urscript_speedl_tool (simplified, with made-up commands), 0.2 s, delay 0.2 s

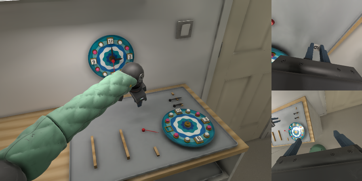R 539 231 586, -26 93 28, 94 17 30, 110. L 0 518 658, 9 93 34, -46 -27 85, 21. Camera 583, -1 57 82, 100 2 0

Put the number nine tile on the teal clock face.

right: speedl(in_tool([0.000, 0.000, 0.000, 0.00, 0.00, 0.00]), a=5)
right: rq_move(0)
left: speedl(in_tool([0.007, -0.094, -0.021, 0.25, 0.01, -1.75]), a=5)
left: rq_move(255)
